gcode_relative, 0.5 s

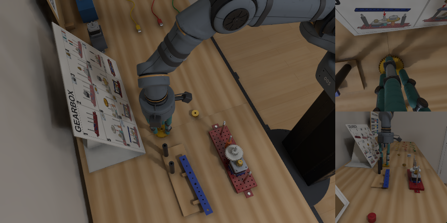R 592 -156 28, 0 0 -100, 60 -80 0, 32. Base. Camera 666 251 868, -12 -48 -87, -95 32 -5

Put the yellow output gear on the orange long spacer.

G91 G1 X0.1 Y-0.3 Z-5.1 A0.0 B0.0 C0.0 S0.1
